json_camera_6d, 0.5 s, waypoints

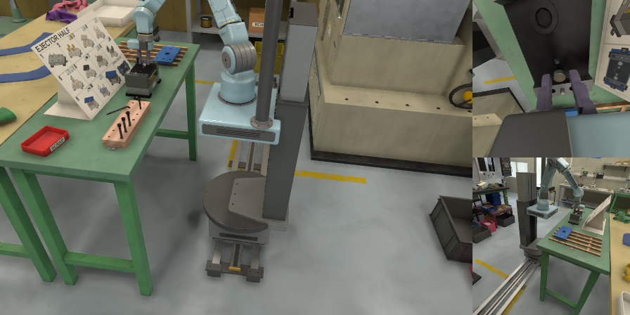R -395 -424 1550, -7 87 49, -99 -12 7, 26. Base. Camera 1597, 4 -77 -63
{"arm": {"position": [-0.395, -0.424, 1.550], "rotation": [-0.119, 0.482, -0.868, -0.991, -0.115, 0.071], "gripper": 0.026}, "base": [0.000, 0.000, 0.000]}

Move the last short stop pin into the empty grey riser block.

{"arm": {"position": [-0.397, -0.422, 1.553], "rotation": [-0.120, 0.483, -0.867, -0.991, -0.116, 0.072], "gripper": 0.026}, "base": [0.000, 0.000, 0.000]}
